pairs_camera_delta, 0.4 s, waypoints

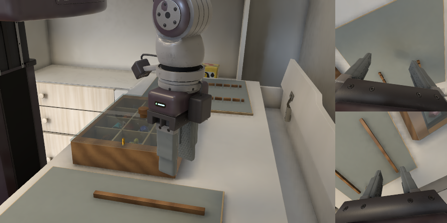R 16 76 496, -2 93 38, 57 -30 76, 44. L 57 -180 1133, -2 93 37, 65 -27 71, 94. Base. Camera 361, 2 -93 -37

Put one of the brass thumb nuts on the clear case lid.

R: position x=+23 y=+49 z=-77 rotation rx=-0.5 ry=+3.7 rz=+1.5 | L: position x=+0 y=+0 z=+0 | base forward=+0 left=+0 turn_left=+0.0
